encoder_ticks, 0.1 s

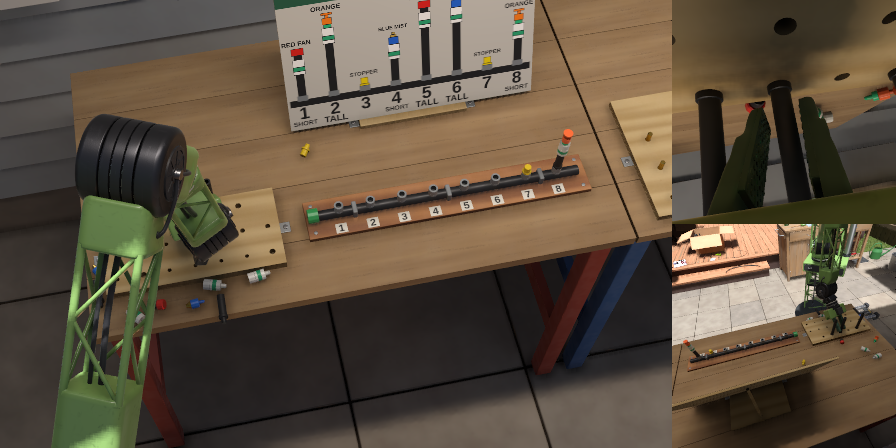R joints -14 46 121 -50 -35 14, 818 302 37, 42 57 -71, -81 59 0, 26. Torso joints 641. Base. Camera 64 -457 1736, 44 24 -87, 46 -89 -1
1887,2568,3425,1475,1645,2209,26,641,0,0,2048

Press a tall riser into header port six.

1883,2576,3421,1483,1643,2204,26,641,0,0,2048
